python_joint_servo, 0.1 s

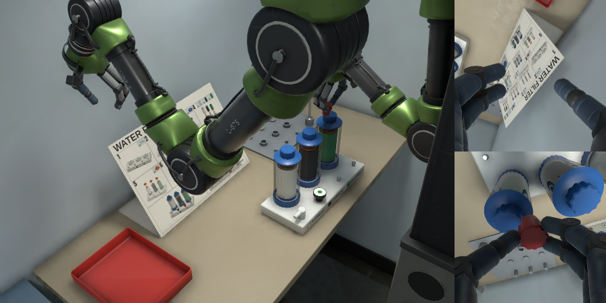R joints 7 -17 137 -39 -109 -100, 349 -314 1074, 16 3 -99, 17 98 6, 19, tips 0 -18 144, 12 19 146, -12 19 146. L joints 3 31 113 -5 -106 -156, 610 226 1259, 4 -21 -98, 90 43 -6, 49, tips 0 34 146, 12 -33 146, -12 -32 147. Torso joints 789. Base. Camera -221 695 1774, 56 -57 -60, -75 -66 -6
right.servo_j([0.125, -0.291, 2.383, -0.689, -1.894, -1.752])
right.gripper.move(0.019)
right.move_thumb(0.000, -0.018, 0.144)
right.move_index(0.012, 0.019, 0.146)
right.move_middle(-0.012, 0.019, 0.146)
left.servo_j([0.047, 0.535, 1.976, -0.089, -1.847, -2.717])
left.gripper.move(0.049)
left.move_thumb(0.000, 0.034, 0.146)
left.move_index(0.012, -0.033, 0.146)
left.move_middle(-0.012, -0.032, 0.147)
torso.move(0.789)
base.move(0.000, 0.000, 0.000)

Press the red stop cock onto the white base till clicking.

right.servo_j([0.051, -0.526, 2.370, -0.672, -1.718, -1.609])
right.gripper.move(0.005)
right.move_thumb(0.000, 0.009, 0.131)
right.move_index(0.012, -0.005, 0.135)
right.move_middle(-0.012, -0.006, 0.135)
left.servo_j([0.046, 0.535, 1.974, -0.089, -1.845, -2.716])
left.gripper.move(0.050)
left.move_index(0.012, -0.033, 0.147)
left.move_middle(-0.012, -0.033, 0.147)
